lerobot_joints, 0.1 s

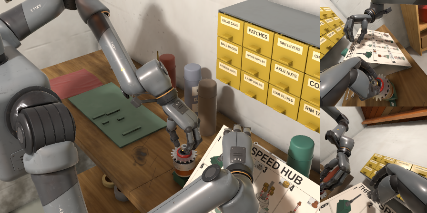R joints -11 22 41 120 109 -71 -57, 471 -360 1131, 62 55 -56, 40 39 83, 12, tips 17 32 124, 25 61 124, 6 61 124, -14 61 121. L joints 113 26 -113 108 67 -17 53, 444 -195 1042, 0 1 -100, -29 96 1, 21, tips 17 -28 123, 25 -65 124, 6 -66 125, -13 -40 66. Torso joints 754. Base. Camera -139 -918 1780, 48 68 -54, 80 -60 -5
{"right_j1.pos": -10.7, "right_j2.pos": 22.1, "right_j3.pos": 40.6, "right_j4.pos": 120.2, "right_j5.pos": 109.3, "right_j6.pos": -70.9, "right_j7.pos": -56.5, "right_grip.pos": 13, "right_thumb_x.pos": 16.7, "right_thumb_y.pos": 32.3, "right_thumb_z.pos": 123.6, "right_index_x.pos": 24.8, "right_index_y.pos": 61.2, "right_index_z.pos": 124.5, "right_middle_x.pos": 5.6, "right_middle_y.pos": 61.4, "right_middle_z.pos": 124.3, "right_ring_x.pos": -13.9, "right_ring_y.pos": 61.4, "right_ring_z.pos": 121.3, "left_j1.pos": 112.9, "left_j2.pos": 25.5, "left_j3.pos": -113.0, "left_j4.pos": 107.7, "left_j5.pos": 67.1, "left_j6.pos": -17.1, "left_j7.pos": 53.4, "left_grip.pos": 22, "left_thumb_x.pos": 16.8, "left_thumb_y.pos": -28.1, "left_thumb_z.pos": 123.1, "left_index_x.pos": 25.2, "left_index_y.pos": -65.0, "left_index_z.pos": 124.1, "left_middle_x.pos": 5.6, "left_middle_y.pos": -65.7, "left_middle_z.pos": 124.9, "left_ring_x.pos": -13.1, "left_ring_y.pos": -40.0, "left_ring_z.pos": 66.2, "t1.pos": 753.9, "forward.pos": 0.0, "left.pos": 0.0, "turn_left.pos": 0.0}

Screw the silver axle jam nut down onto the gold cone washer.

{"right_j1.pos": -10.8, "right_j2.pos": 22.1, "right_j3.pos": 40.7, "right_j4.pos": 120.1, "right_j5.pos": 109.5, "right_j6.pos": -71.0, "right_j7.pos": -56.7, "right_grip.pos": 13, "right_thumb_x.pos": 17.1, "right_thumb_y.pos": 31.9, "right_thumb_z.pos": 123.3, "right_index_x.pos": 24.7, "right_index_y.pos": 61.4, "right_index_z.pos": 124.5, "right_middle_x.pos": 5.6, "right_middle_y.pos": 60.7, "right_middle_z.pos": 124.6, "right_ring_x.pos": -13.9, "right_ring_y.pos": 61.3, "right_ring_z.pos": 121.3, "left_j1.pos": 108.2, "left_j2.pos": 26.7, "left_j3.pos": -109.4, "left_j4.pos": 109.2, "left_j5.pos": 55.9, "left_j6.pos": -26.2, "left_j7.pos": 67.6, "left_grip.pos": 22, "left_thumb_x.pos": 16.6, "left_thumb_y.pos": -27.9, "left_thumb_z.pos": 123.1, "left_index_x.pos": 25.0, "left_index_y.pos": -65.0, "left_index_z.pos": 124.1, "left_middle_x.pos": 5.6, "left_middle_y.pos": -65.7, "left_middle_z.pos": 124.9, "left_ring_x.pos": -13.3, "left_ring_y.pos": -39.8, "left_ring_z.pos": 66.5, "t1.pos": 754.3, "forward.pos": 0.0, "left.pos": 0.0, "turn_left.pos": 0.0}
